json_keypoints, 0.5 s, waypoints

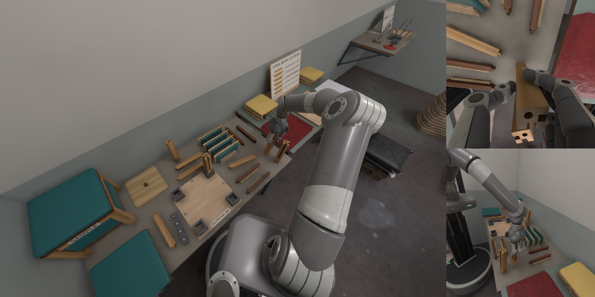R 701 81 187, 0 0 -100, 90 -44 0, 28, tips 0 -19 174, 30 12 175, 0 32 180, -30 12 175. Base. Head 19 55. Camera 10 179 962, 55 18 -82, 32 -95 0
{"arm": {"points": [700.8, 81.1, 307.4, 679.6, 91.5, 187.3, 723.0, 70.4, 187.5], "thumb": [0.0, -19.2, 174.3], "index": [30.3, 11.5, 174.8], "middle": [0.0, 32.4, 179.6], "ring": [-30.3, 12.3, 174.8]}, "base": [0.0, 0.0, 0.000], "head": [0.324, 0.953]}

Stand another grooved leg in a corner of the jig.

{"arm": {"points": [592.7, 146.2, 343.0, 574.7, 152.1, 223.3, 604.7, 137.0, 222.8], "thumb": [0.0, -13.4, 172.0], "index": [30.3, 14.6, 175.2], "middle": [0.0, 14.0, 174.5], "ring": [-30.3, 15.2, 175.3]}, "base": [0.2, 0.0, 0.000]}
